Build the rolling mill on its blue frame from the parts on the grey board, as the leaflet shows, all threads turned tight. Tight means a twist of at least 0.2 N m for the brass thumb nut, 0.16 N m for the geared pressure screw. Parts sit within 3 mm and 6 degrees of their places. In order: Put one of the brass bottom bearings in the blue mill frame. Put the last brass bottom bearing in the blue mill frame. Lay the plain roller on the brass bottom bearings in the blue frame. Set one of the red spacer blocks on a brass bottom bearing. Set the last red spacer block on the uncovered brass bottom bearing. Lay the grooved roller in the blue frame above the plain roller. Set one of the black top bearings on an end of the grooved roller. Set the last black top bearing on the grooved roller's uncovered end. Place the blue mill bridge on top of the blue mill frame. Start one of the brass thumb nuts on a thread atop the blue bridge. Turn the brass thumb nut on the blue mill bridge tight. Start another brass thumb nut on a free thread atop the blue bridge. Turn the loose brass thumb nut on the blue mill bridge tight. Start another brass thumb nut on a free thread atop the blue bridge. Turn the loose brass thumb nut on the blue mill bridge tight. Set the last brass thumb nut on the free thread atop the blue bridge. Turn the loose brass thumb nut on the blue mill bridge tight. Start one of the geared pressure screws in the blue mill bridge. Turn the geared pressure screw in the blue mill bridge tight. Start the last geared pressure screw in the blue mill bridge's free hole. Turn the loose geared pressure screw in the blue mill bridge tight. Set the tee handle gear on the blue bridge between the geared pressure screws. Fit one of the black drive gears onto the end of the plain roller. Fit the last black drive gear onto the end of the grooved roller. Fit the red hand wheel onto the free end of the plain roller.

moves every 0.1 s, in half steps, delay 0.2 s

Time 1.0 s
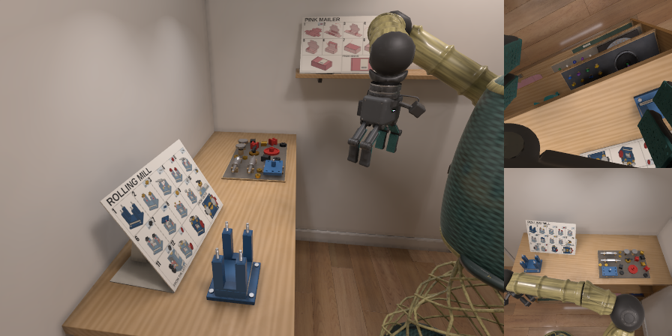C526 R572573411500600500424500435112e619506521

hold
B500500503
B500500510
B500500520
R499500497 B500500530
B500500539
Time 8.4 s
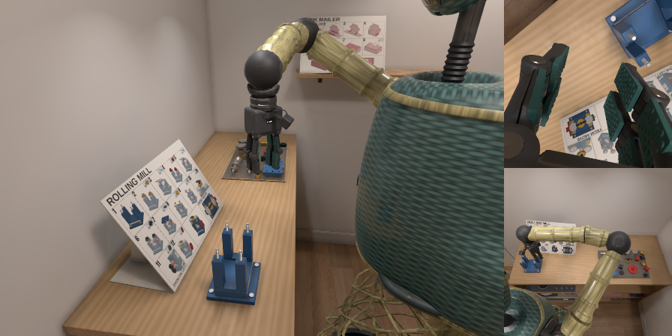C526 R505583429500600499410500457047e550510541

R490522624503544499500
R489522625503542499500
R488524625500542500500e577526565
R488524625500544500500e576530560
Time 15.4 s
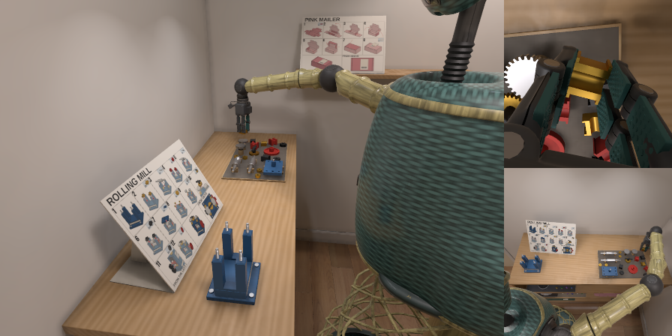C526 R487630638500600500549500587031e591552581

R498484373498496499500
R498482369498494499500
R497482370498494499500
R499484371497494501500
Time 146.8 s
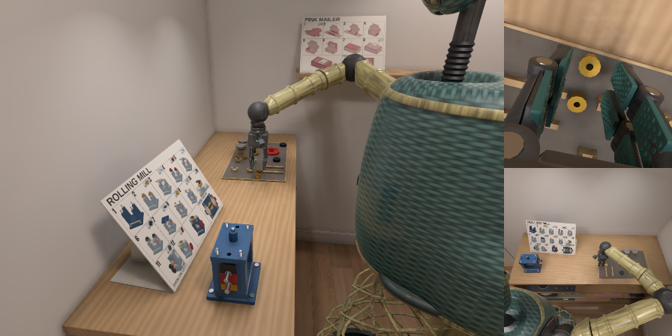C526 R506640541500600499401500514039e611545585

hold
hold
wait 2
R497500496
hold
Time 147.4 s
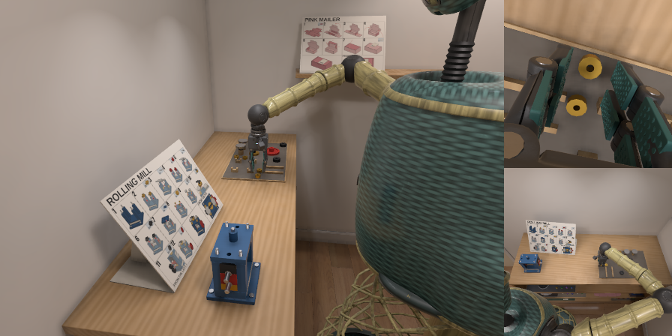C526 R506641541500600500401500514039e611545585

hold
hold
R500508500500498500496
R500518500
R498530499500498500500
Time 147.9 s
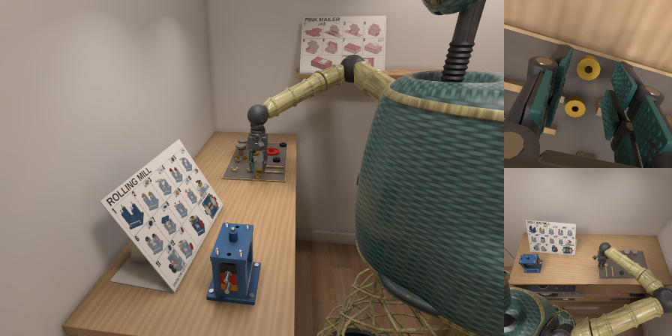C526 R505642540500600500401500513037e611545585

R498536499
R500530500
R500520500e501514503
R501510498e499514502
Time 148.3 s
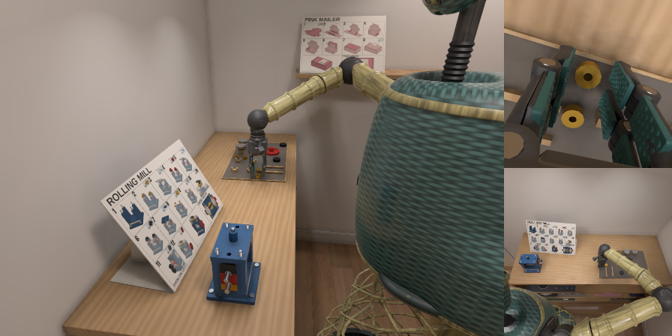C526 R505648540501600500401501512035e609548585

Re502502501
R498498499
hold
hold
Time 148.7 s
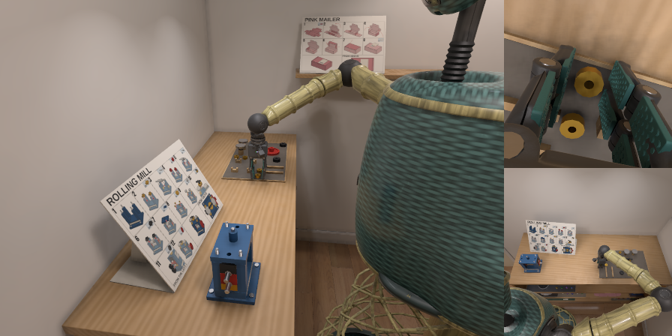C526 R506650540500600500401500512035e609549585

R500500500500498500477
hold
hold
hold
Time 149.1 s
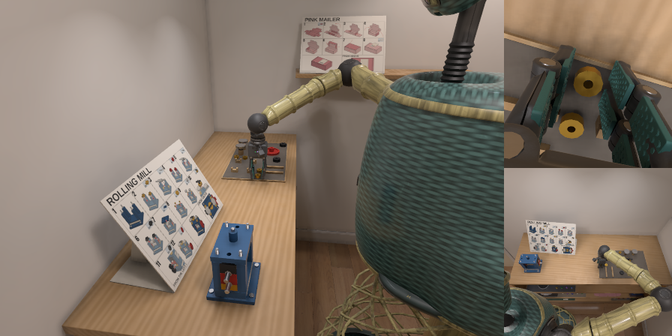C526 R505650540500600500401500512031e609549585

hold
hold
R501486498
R499470497
R498444495
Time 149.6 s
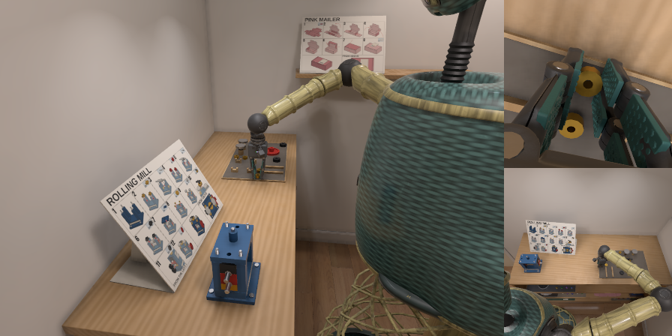C526 R505649540500600500401500512021e609548585

R499428488500498500500
R497436474500494500500
R493456455500486500500e483486494
R485470429501472498500
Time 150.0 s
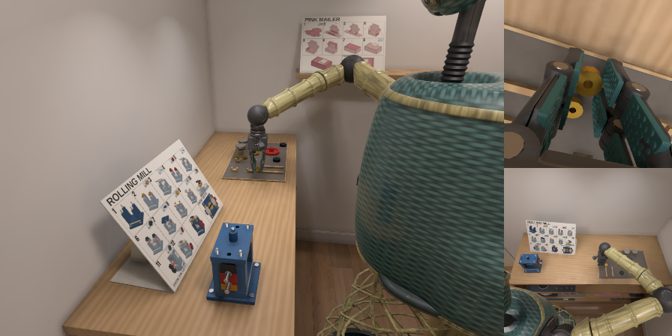C526 R505636538500600500400500509021e611542584

R481478405500456500500
R480478389500444500500
R479476380500436500500
R478476377500432500500
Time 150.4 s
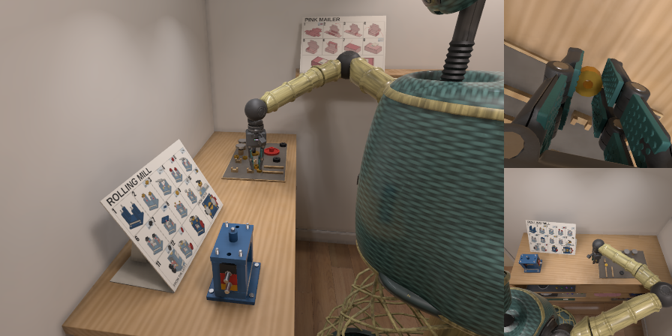C526 R502631522500600500401500484021e599538581

R478476379498432499500e415490464
R478476379498434499500e416494462
R478476379500434500500e411490454
R478476377500432500500
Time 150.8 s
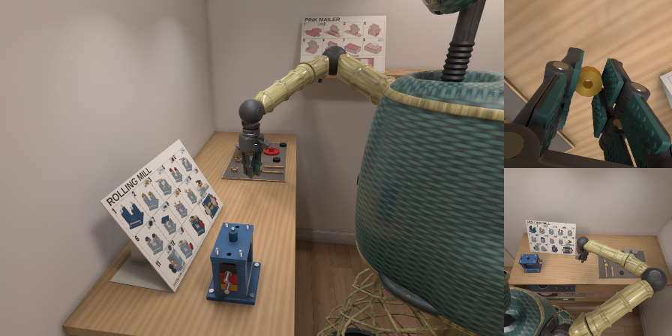C526 R497626495500600500422501437021e580535572

R478476377498432499500
R478474379497432501500
R478474379497434501500
R478474377500434500500
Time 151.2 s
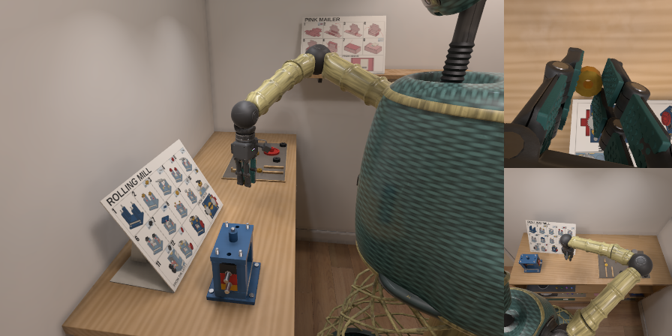C526 R492620464500600500470500405021e560532559

R478474379500432500500e416502425
R478474379499432502500e421506423
R479474380497432501500e426504418
R479470381500434500500e428504413
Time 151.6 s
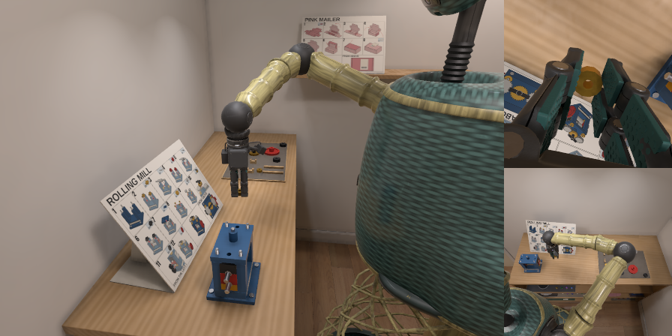C526 R488615441500600500515500401021e541531542

R479470380500434500500e432506410
R480470378500432500500
R479472380499432502500
R480480382497438501500
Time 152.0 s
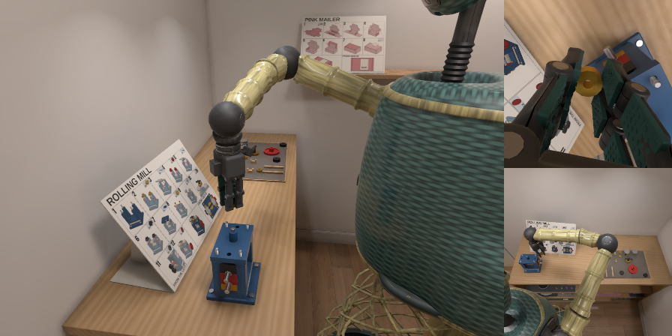C526 R483607411501600501567500426021e526532522

R482490388497448501500
R485502409499468502500
R489514435499486502500
R495522464
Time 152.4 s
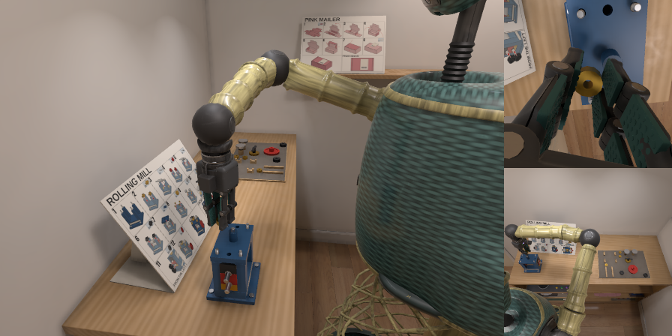C526 R479605387501600500590500456021e515534501

R497524488
R498516499
R500506500500500500500
hold
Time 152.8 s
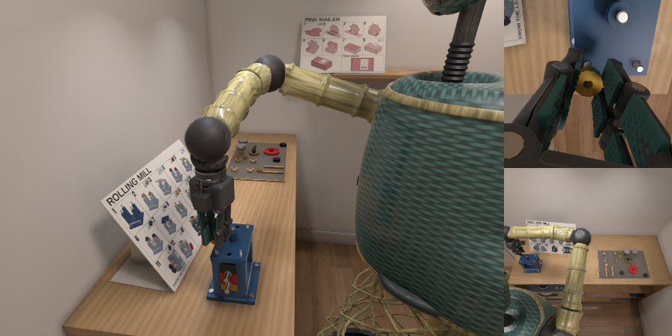C526 R478609382500600500591500458021e513537497

hold
hold
hold
hold
R502500501
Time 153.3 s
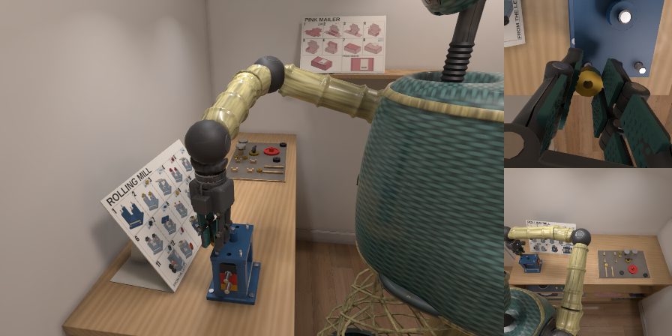C526 R478609382500600500591500458021e513537496

R501500503
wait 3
R502506501
R501514503
R500516500
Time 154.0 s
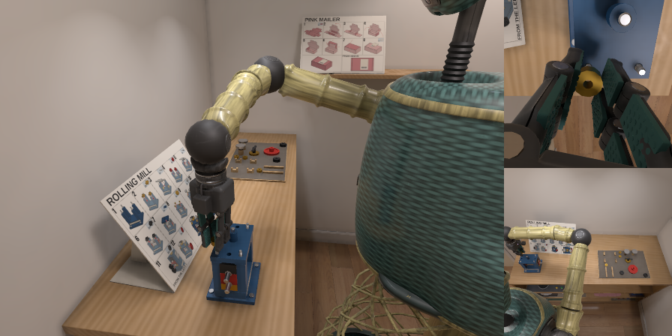C526 R478610382500600500591500458021e513537497

R500514496
R500514496
R501514498
R502512501
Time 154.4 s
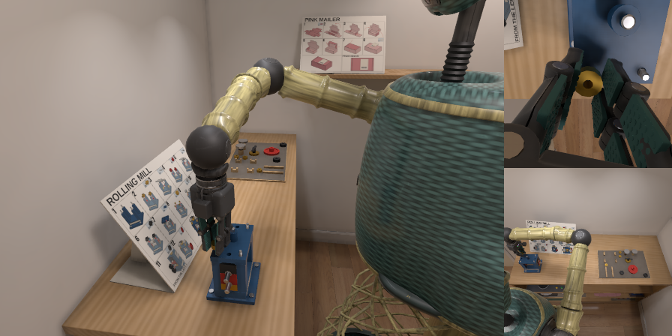C526 R478614382500600500591500458021e512539496

R502508501
R500504500
hold
hold
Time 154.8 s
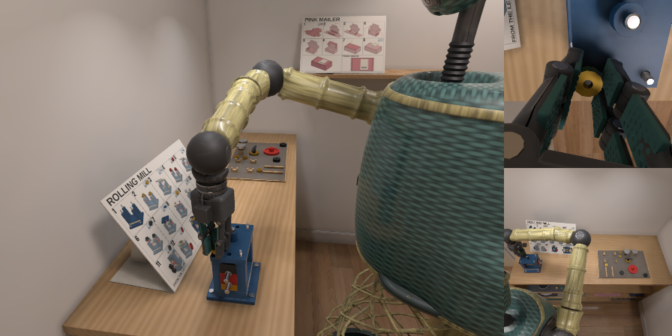C526 R478615382500600500591500458021e512540496

R502502501500522500500
R502502501500546500500
R502502501500572500500
R502502501500592500500
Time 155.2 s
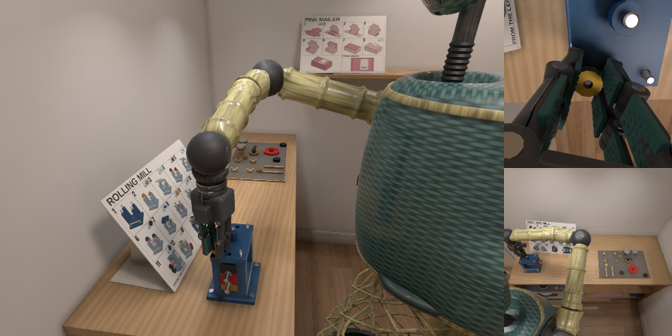C526 R478615382500600500582500443021e512539496

R502502501500602500500
R503502499500604500500
R503502499500606500500e509460486
R503502499500606500500
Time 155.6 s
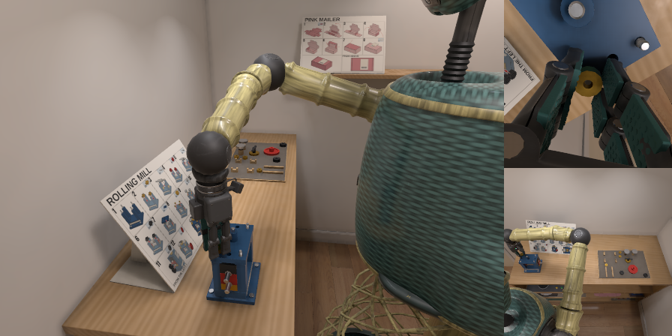C526 R478615382500600500532500405021e514533495

R503502499500606500500
R502502501500606500500e510458483
R503502499500606500500
R501502498500606500500
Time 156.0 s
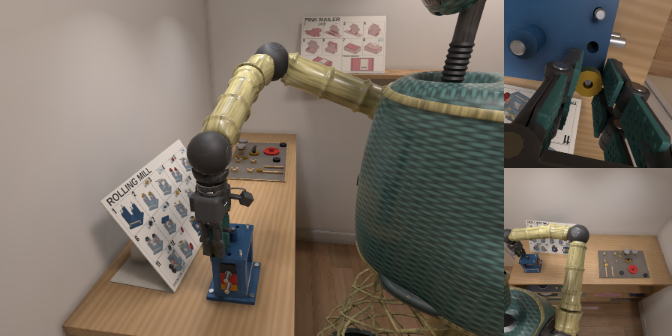C526 R478615382500600500446500416021e516523491

R501500498498606499500e515454478
R501500498500606500500
R501500498500604500500
R501500498500604500500e520448467
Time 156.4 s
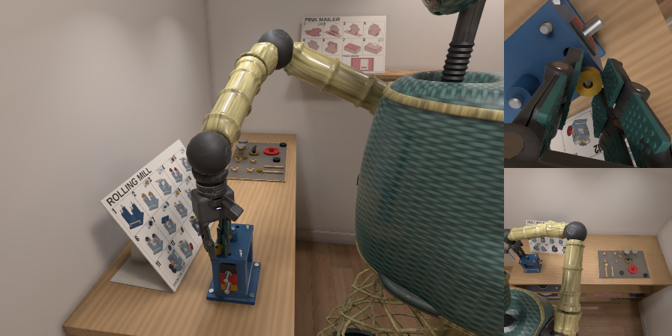C526 R478616382500600500402500481021e519514486

R501500498500604500500
R501500498500606500500
R501500498500606500500e525446457
R501500498500604500500
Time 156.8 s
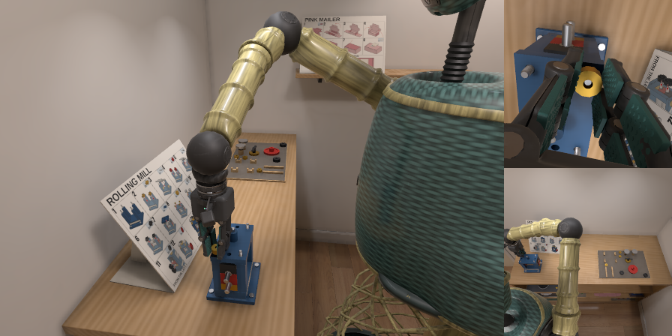C526 R478616382500600500413500549021e523503479

R501500498500596500500e513476477
R501500498500590500500e502496496
R501500498500588500500e501498498
R501500498500588500500e496504503
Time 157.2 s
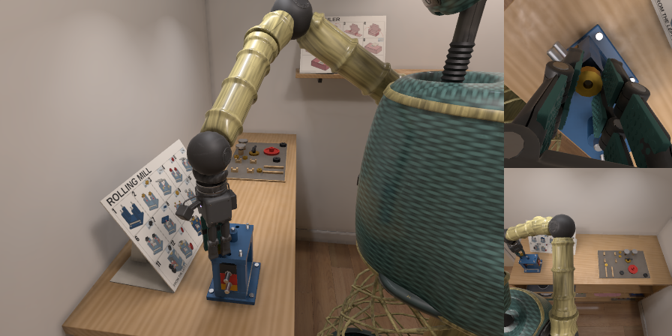C526 R478616382500600500471500596021e527496474

R501500498500588500500e498504504
R501500498500586500500e500502500
R501500498500586500500e497506505
R501500498498588499500e499502502
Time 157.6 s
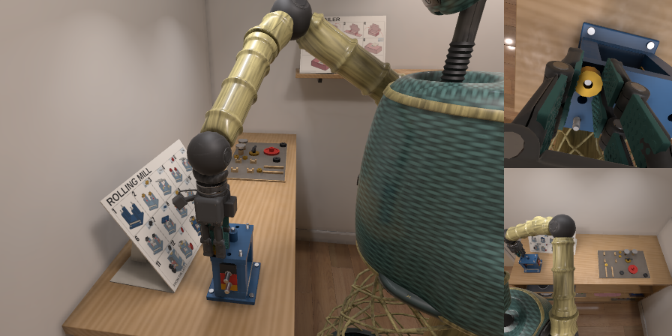C526 R478616382500600500537500593021e527496474

R501500498498588499500e499502502
R501500498500588500500e497504505
R501500498500586500500e499500502
R501500498500584500500e502496496
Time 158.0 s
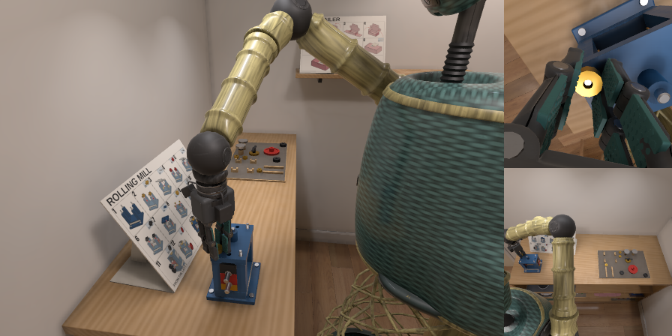C526 R478616382500600500586500550021e526497474

R501500498500574500500e500500500
R501498498500558500500
R501498498500534500500
hold
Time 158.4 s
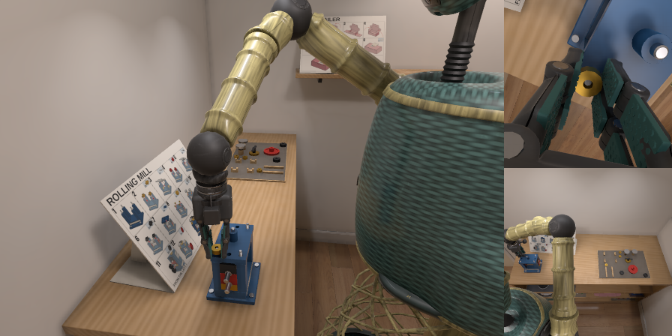C526 R478616382500600500599500489021e527496473

hold
R501500498500500500511
hold
hold
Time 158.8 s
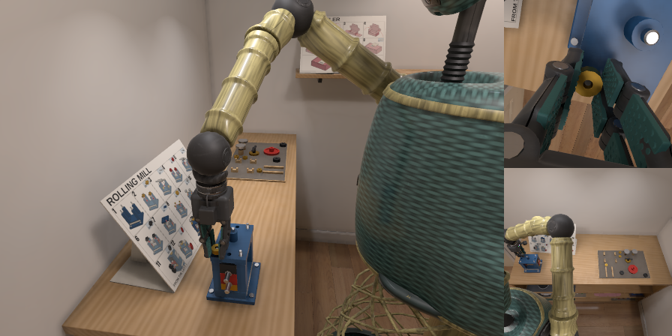C526 R478616382500600500599500483027e527495472

hold
R499498502498496499500
R500498500498480499500
R502500501500458500500
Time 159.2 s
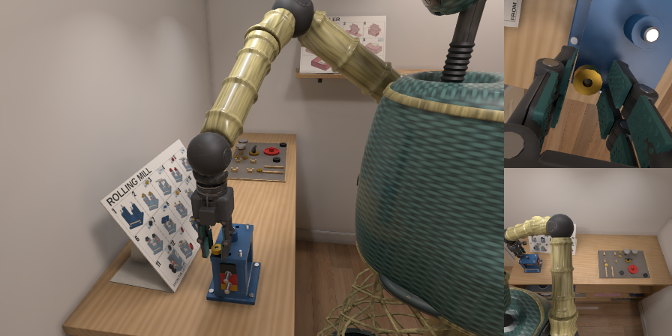C526 R478616382500600500599500484032e527495473

R500502500502430501500
R500500500500408500500
R500500500500400500500
R499500502500398500500
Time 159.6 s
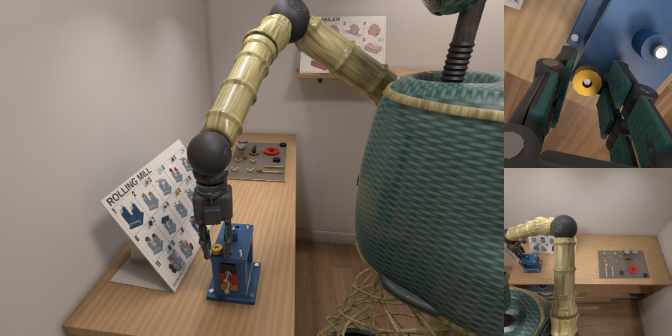C526 R478616382500600500597500524032e523502479

R500500500500398500500
R501500498500398500500
R500502500500398500500
R500502500500396500500
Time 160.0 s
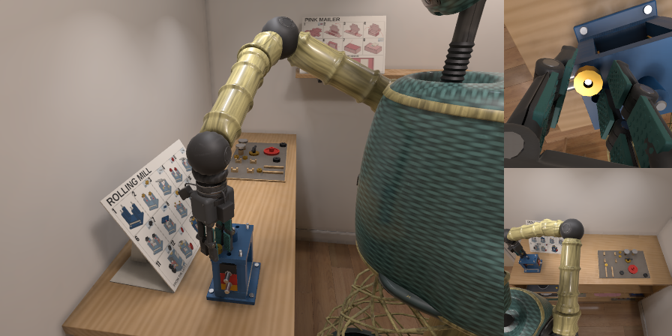C526 R478616382500600500543500590032e519514487

R500500500500398500500
R502500501500398500500
R502500501500398500500
R500500500500398500500
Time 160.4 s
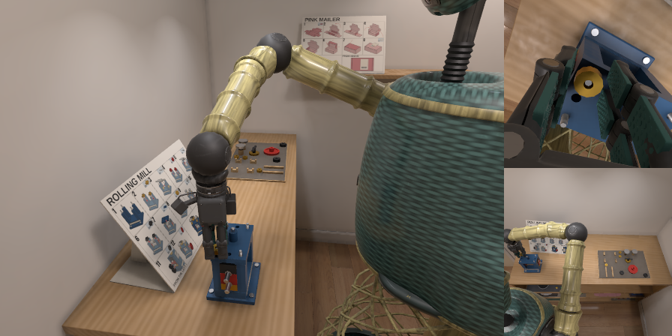C526 R478616382500600500467500594032e516524492

R500500500500398500500
R501500498500398500500
R500500500500398500500
R500500500500398500500
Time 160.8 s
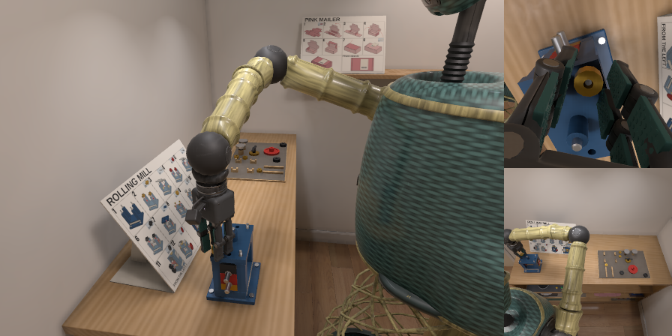C526 R478616382500600500415500552032e514532494

R500500500500396500500
R501502498500396500500
R501500498500398500500
R500500500500398500500
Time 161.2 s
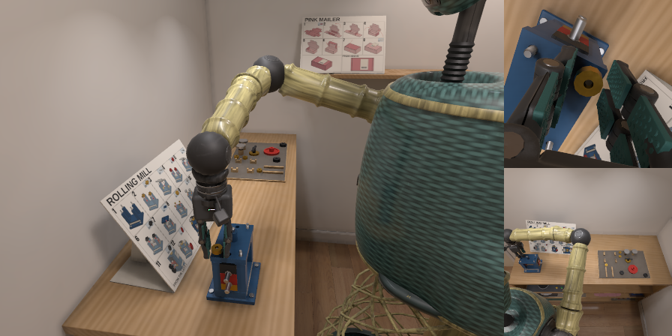C526 R478616382500600500403500476032e512539496

R500500500500398500500
R500500500500400500500
R500500500500416500500
R500500500500438500500
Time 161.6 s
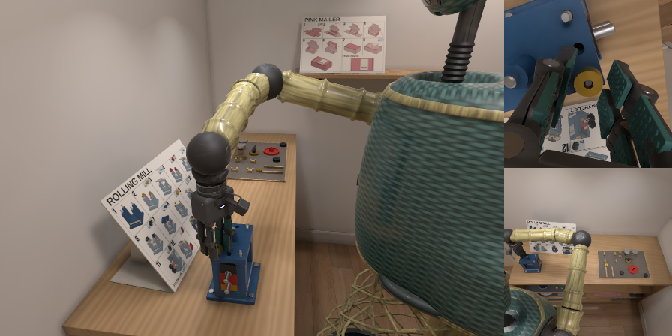C526 R478616382501600500456500410032e511545497

R501502498500466500500
hold
R502500501
R502498501502502501480
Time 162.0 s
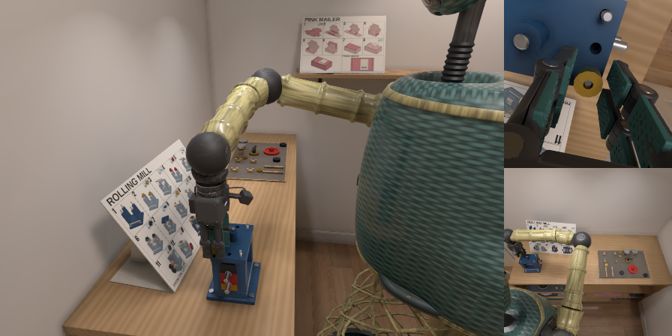C526 R478616382501600500484500401032e511547497

hold
R500500500500500500500
hold
hold
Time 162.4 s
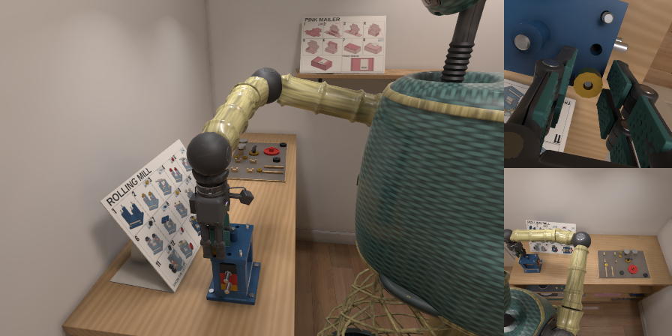C526 R478616382500600500484500401031e511546497

hold
R500500500500502500500
R500500500500520500500
R500500500500542500500
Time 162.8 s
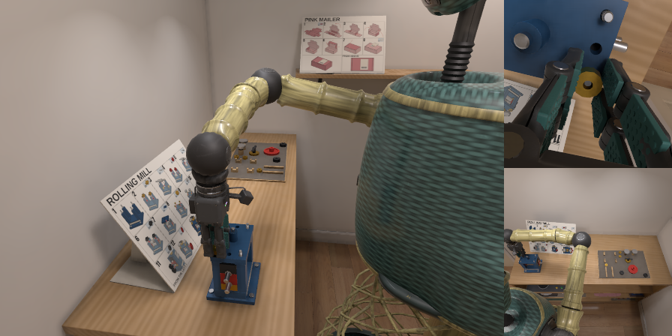C526 R478616382500600500483500401021e511546497

R500500500500570500500e502492501
R500500500500592500500
R500500500500602500500
R502500501500604500500
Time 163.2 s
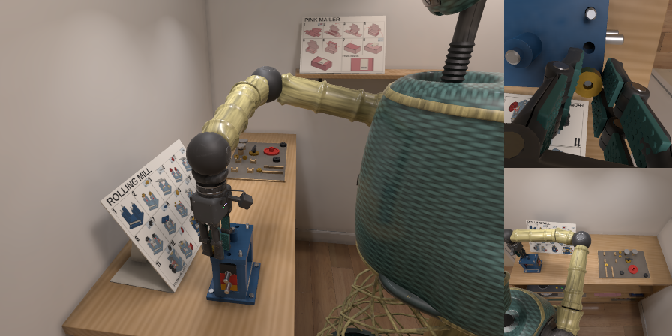C526 R478616382500600500446500416021e512544497

R502500501500604500500
R502500501500604500500
R502500501500604500500
R502500501500604500500
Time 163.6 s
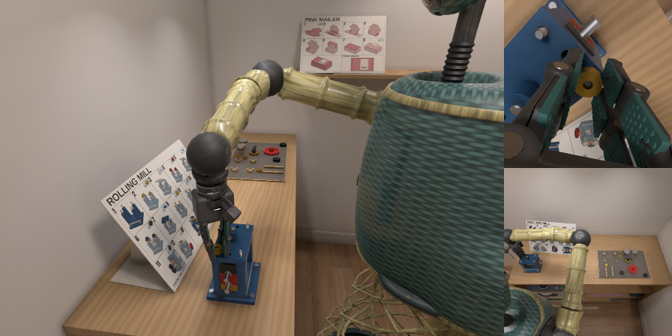C526 R478616382500600500401500489021e513537496

R502500501500604500500
R502500501500604500500
R502500501500604500500
R502500501500604500500
